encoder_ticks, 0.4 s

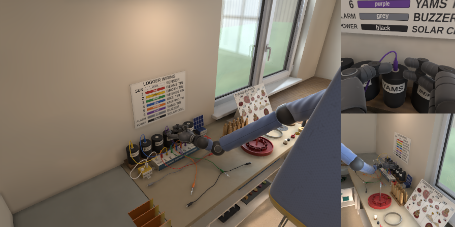R joints 50 24 -97 77 47 -29 148, 990 11 157, 96 26 -6, 26 -97 -1, 23, tips 0 -24 159, 15 22 160, -15 22 160. Torso joints 908. Base. Camera -91 650 937, 76 -45 -46, -52 -85 -3
2622,2323,946,2929,2577,1719,3735,23,0,-24,159,15,22,160,-15,22,160,908,0,0,2048

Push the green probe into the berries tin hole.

2614,2369,936,2984,2601,1721,3719,22,0,-23,159,15,22,160,-15,22,160,908,0,0,2048
